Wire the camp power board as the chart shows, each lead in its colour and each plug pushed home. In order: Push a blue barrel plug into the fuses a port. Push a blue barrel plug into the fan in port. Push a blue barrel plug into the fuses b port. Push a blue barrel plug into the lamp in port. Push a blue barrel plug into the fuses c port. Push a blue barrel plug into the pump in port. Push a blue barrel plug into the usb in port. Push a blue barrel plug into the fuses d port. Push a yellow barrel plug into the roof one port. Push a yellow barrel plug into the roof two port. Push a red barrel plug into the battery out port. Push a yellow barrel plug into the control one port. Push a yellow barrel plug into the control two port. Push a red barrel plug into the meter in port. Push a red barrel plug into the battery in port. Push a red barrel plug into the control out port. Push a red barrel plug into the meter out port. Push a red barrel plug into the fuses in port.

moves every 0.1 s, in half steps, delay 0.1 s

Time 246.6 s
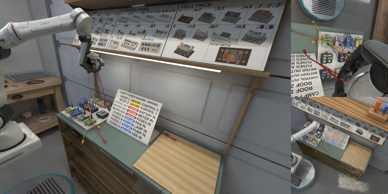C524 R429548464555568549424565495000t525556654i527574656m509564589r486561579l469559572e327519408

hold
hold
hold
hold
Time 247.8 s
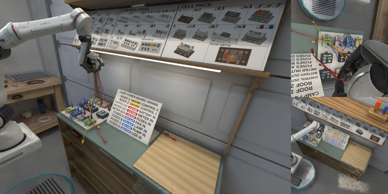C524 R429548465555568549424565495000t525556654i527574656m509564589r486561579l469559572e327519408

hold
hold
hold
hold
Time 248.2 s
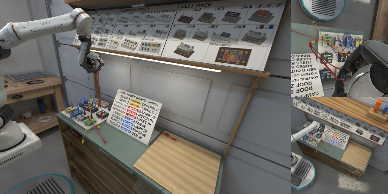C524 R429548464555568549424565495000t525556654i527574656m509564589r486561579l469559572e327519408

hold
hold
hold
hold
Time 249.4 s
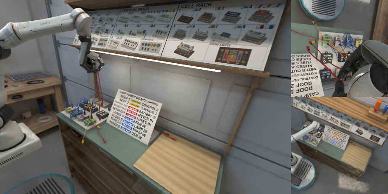C524 R429548464555568549424565495000t525556654i527574656m509564589r486561579l469559572e327519408

hold
hold
hold
hold
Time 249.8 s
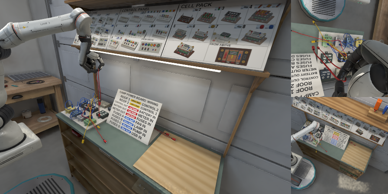C524 R429548464555568549424565495000t525556654i527574656m509564589r486561579l469559572e327519408

hold
hold
hold
hold
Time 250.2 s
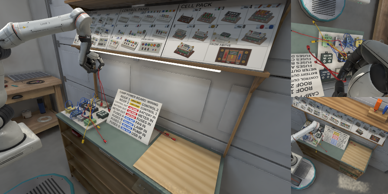C524 R429548464555568549424565495000t525556654i527574656m509564589r486561579l469559572e327519408

B500499500
B500494500
B499485500
B499475500
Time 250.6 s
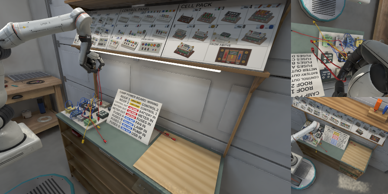C524 R431547464555568549424565495000t525556654i527574656m509564589r486561579l469559572e328519407

B499466499
B499459499
B498451499
B498444500
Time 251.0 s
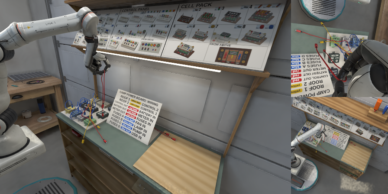C524 R444547454555568549424565495000t525556654i527574656m509564589r486561579l469559572e339519399

R501500496 B498440499
B498436499
B498433499
B498431499
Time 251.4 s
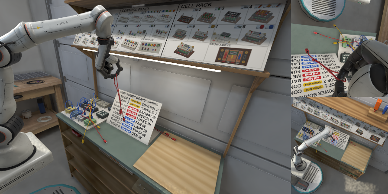C524 R466548438555568549424565495000t525556654i527574656m509564589r486561579l469559572e360519384

B497432499
B497434499
B498437499
B498440499
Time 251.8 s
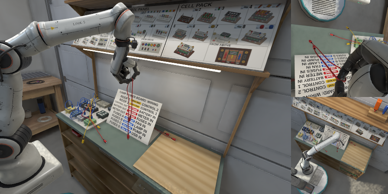C524 R490548419555568549424565496000t525556654i527574656m509564589r486561579l469559572e385519366

B498444500
B499451500
B499458499
B499467499
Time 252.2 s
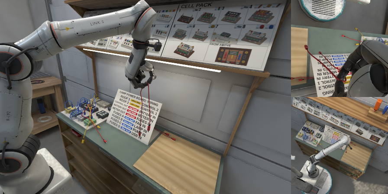C524 R509548405555568549424565496000t525556654i527574656m509564589r486561579l469559572e405519351

B499476500
B499485500
hold
hold
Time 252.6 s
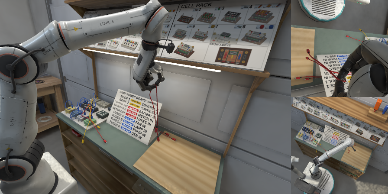C524 R517548400555568549424565496000t525556654i527574656m509564589r486561579l469559572e414519344

hold
hold
hold
hold
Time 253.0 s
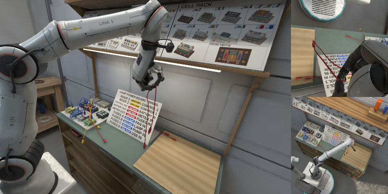C524 R516548400555568549424565496000t525556654i527574656m509564589r486561579l469559572e414519344

R501498498
R519500487502504500500
R541502475504510499500
R563504464506514499500
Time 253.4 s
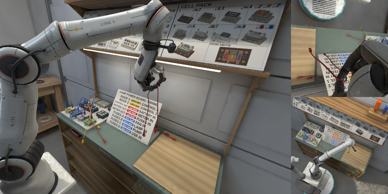C524 R520548398556567548424565498000t525556654i527574656m509564589r486561579l469559572e415519344

R576504458507516496500
R583504454507518494500
R585504452506518492500
R585506452506518492500
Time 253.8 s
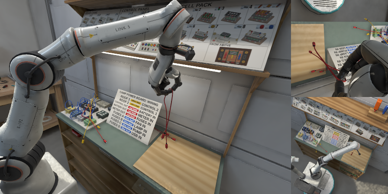C524 R537549389563564544425566510000t524556654i527574656m509564589r486561579l469559572e426523344

R585506452508516492500
R580512449508516492500
R575520444506518492500
R564536443508518498500
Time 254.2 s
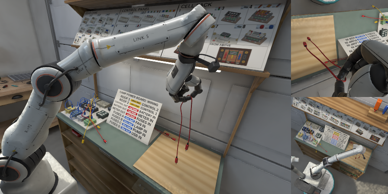C524 R556552378570560539429567523000t524556654i527574656m509564589r486561579l469559572e439529342

R552552446509516502500
R544572462508514506500
R537584484504510509500
R531592507505506511500
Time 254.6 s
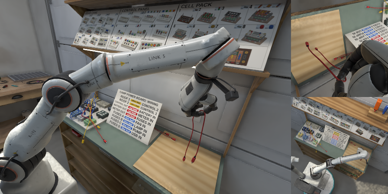C524 R568566368571561535429562534000t524556654i527574656m509564589r486561579l469559572e447535338

R526590520505502511500
R518590533505500511500
R510588541505500511500
R485580539506500515500
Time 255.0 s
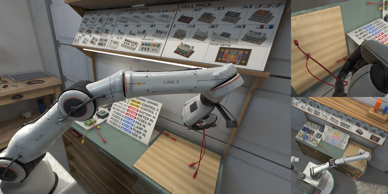C524 R574587373565567536424554537000t524556654i527574656m509564589r486561579l469559572e455542339

R459574533505500519500
R446566530503500520500
R440564532503500520500
R438564534503498520500
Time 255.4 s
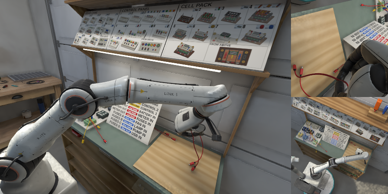C524 R565603381556574538418542539000t524556654i527574656m509564589r486561579l469559572e455542341

R438564532503498520500
R436564534503498520500
R437566536503498520500
R439566536503498520500
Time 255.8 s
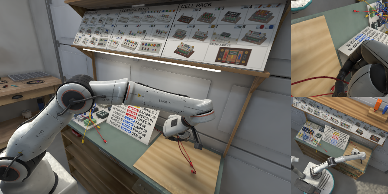C524 R551619388544580540413529539000t524556654i527574656m509564589r486561579l469559572e452539343

R439568536501498520500
R439570538501498520500
R441570537500498518500
R441572537500498518500
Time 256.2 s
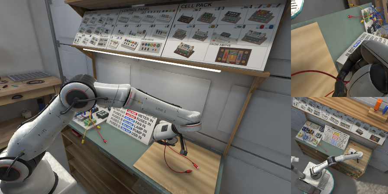C524 R538635397532586541409516538000t524556654i527574656m509564589r486561579l469559572e452540346

R443572535500498518500
R447568534500498516500
R452560531500498515500
R461548524499496511500
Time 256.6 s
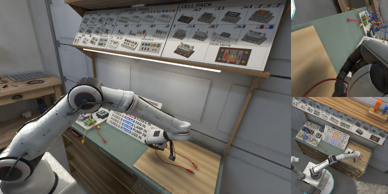C524 R526651404520589540407504537000t524556654i527574656m509564589r486561579l469559572e455543350

R471534517498496509500
R484516508
hold
hold
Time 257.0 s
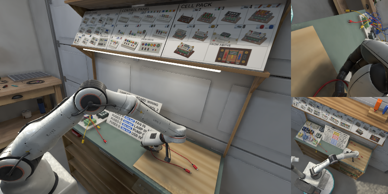C524 R521658408515591540406500535000t524556654i527574656m509564589r486561579l469559572e457546353

hold
Ri502490495
Rt501503498i501497497m500500503r500499502l501499502
Rt500490500i499512500m500498509r500499506l502497505
Rt499480503i497521500m500496512r500495510l501497507
Rt500479502i497523501m499499511r500497511
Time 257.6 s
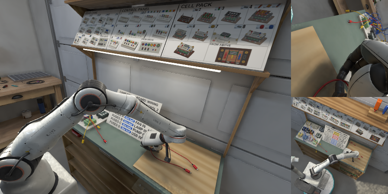C524 R521658408515591540406500535000t524555653i527576655m509563592r486560582l469558575e457546353

Rt499488500i498513500m499500507r500499507l500499503
Rt500497499i499504500m500501505r500500503l500500502
Rr500500502l501500502
Rm500500501l501500502
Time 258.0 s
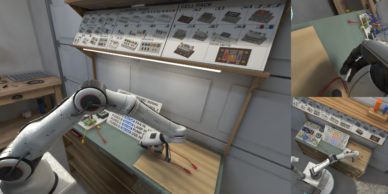C524 R521658408515591540406500535023t523535655i524598656m509562604r486557593l469556581e457546353

Rl501500503
hold
Rl500500502
hold
R498492499
R497484497
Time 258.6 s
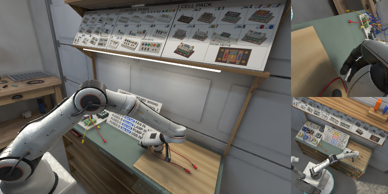C524 R521657408515591540406500535023t524536655i524598656m509562606r486557594l470556585e457546353

R497468495
R494450493
R494430491
R496418491
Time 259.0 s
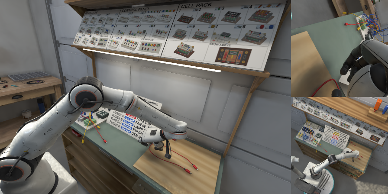C524 R520649406515591540406500535023t524536655i524598656m509562606r486557594l470556585e454543352

R496414493
R497422495
R497454497
hold
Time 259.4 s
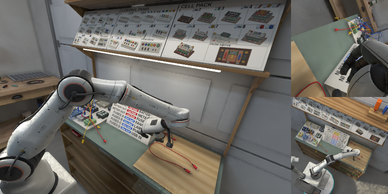C524 R519632405516590540406501535023t524536655i524598656m509562605r486557594l470556585e448537350

hold
hold
R498500492513512503500t500503500i500497500
R498502482528524503500t501505500i501495500
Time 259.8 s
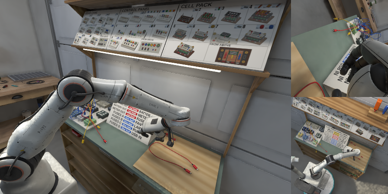C524 R519632405515590541407499536022t524536655i524598656m509562605r486557594l470556585e448537350

R498504474536534503500i501495500
R496504474538540505500i500495500
R494504477536544503500t500502500i500495500
R495504479533546500500
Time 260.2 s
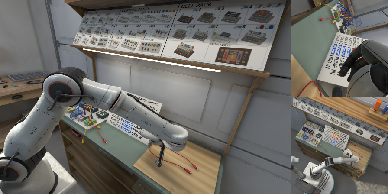C524 R520632401526578557420483558014t525541655i524592657m509561605r486557594l470556585e445533342

R493504479531546499500t500502500
R493504479526548498500t500503500
R493504479520550497500t500500499i501497499r500501499
R493504481515548494500t500504498i501493498m500500497r500501497l501500497
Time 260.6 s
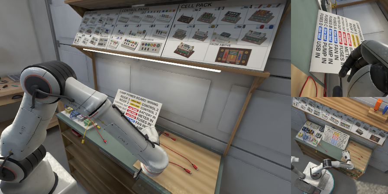C524 R521633397548565559445469578010t525544655i525590657m509561605r486557594l470556585e437528336

R493504481511548493500t500500499i500499499m500501500r500501500l501500500
R496502483506546492500t500501501i500502501r500500501
R496502483501544489500
R496502484495542489500i500501501m500500501
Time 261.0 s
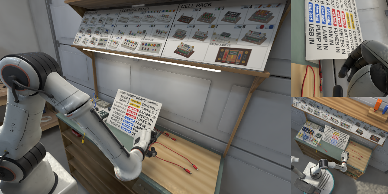C524 R521633391570558542475464590009t525544654i525588656m509562605r486557594l470556584e427523336

R496502484491538490500
R499502486490536492500
R510502489488532493500
R521500493486530493500
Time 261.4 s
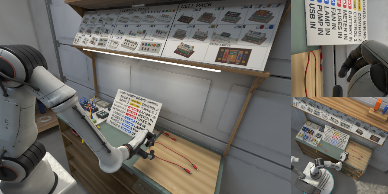C524 R522634386582555517500471596009t525545655i525589657m509562605r486557594l470556585e416519338

R527500493486528493500
R523500492484526496500
R516498490485526500500
R509496485486526503500
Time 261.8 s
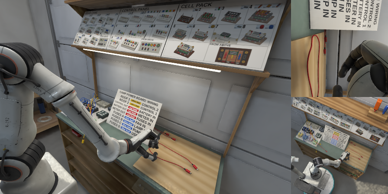C524 R528635382585553493520481596009t525545655i525589657m509562605r486557594l470556585e413518341

R501498481489526505500
R495498481489524507500
R488496478492522510500
R485496475495522512500
